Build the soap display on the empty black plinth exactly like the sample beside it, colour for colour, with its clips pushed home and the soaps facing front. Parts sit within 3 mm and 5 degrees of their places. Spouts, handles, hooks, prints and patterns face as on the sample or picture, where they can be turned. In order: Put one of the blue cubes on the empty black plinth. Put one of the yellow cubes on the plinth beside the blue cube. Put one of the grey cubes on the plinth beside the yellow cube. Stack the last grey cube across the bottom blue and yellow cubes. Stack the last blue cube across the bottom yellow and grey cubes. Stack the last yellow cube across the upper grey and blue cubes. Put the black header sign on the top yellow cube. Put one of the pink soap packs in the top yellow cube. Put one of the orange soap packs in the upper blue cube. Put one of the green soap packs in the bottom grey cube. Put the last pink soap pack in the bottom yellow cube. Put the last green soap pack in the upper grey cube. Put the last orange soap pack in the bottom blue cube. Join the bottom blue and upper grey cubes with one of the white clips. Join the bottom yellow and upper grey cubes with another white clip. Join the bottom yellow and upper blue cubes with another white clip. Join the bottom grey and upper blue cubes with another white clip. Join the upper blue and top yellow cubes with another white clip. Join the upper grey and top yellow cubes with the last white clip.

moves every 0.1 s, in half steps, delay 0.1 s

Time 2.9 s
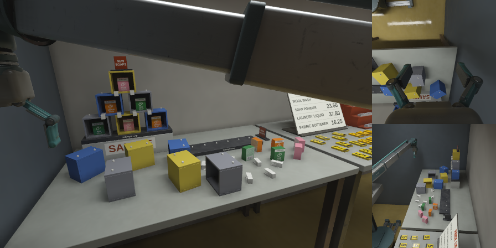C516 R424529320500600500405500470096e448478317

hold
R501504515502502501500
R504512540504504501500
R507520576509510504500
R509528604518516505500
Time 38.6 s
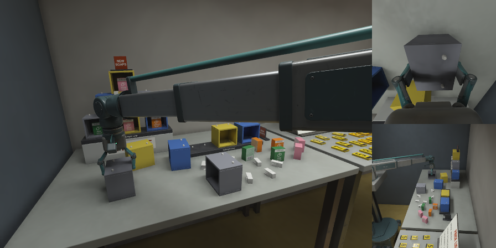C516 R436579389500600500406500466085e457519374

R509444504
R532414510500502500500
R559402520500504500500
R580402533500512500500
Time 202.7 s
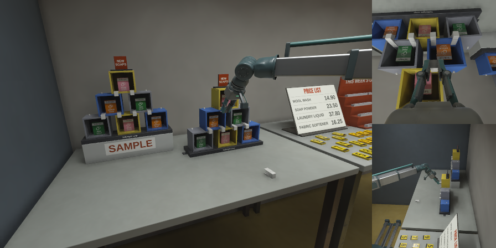C516 R545542456482579559405500470017e576497408

R495502513
R491502524
R491502529
R491502524
R496500511
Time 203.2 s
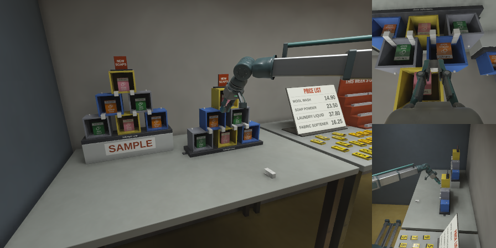C516 R544542459482579559405500470017e575497411

R500500500
hold
hold
hold
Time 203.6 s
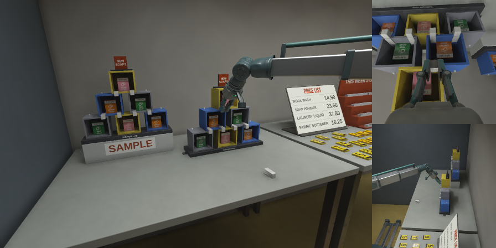C516 R544542460482579559405500470017e575497412

hold
hold
R501502496
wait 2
R501500498500500500500
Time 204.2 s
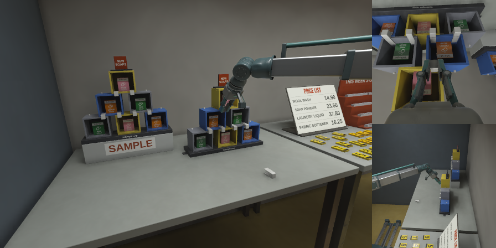C516 R544542459482579559405500470017e575497411

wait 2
R498502506
R496502509
R496502511
R497502507
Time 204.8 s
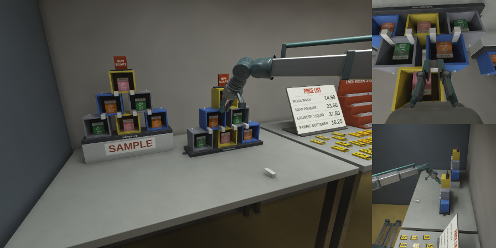C516 R544542460482579559405500470017e575497411

R500502500
R501502496
R502502494
hold
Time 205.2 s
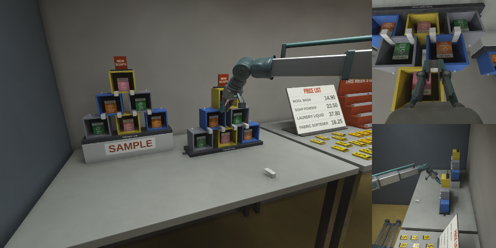C516 R544542460481579559405500470017e575497412

hold
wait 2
R500500500498500499510
hold
hold
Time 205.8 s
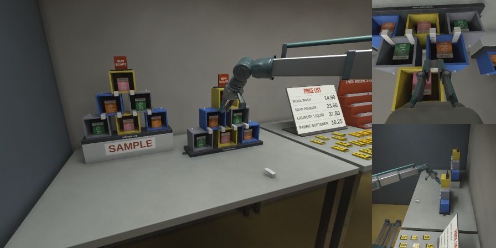C516 R544542459481579559405500470017e575497411

R500500500
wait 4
R499500502
hold
hold
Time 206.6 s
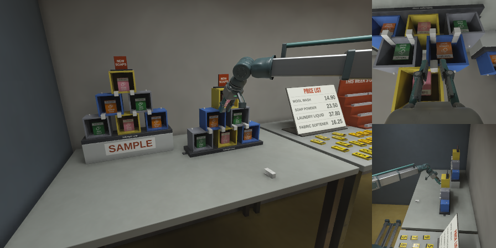C516 R544542459482579558405500470027e575497411

R507492477
R516490453
R533508425
R547534411500498500500
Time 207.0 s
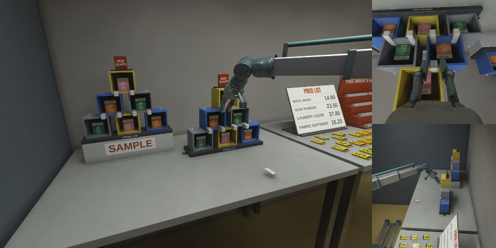C516 R545541457481579558405500470027e576496409

R556558404
R559568403500496500500
R560572401
R559574403500496500506
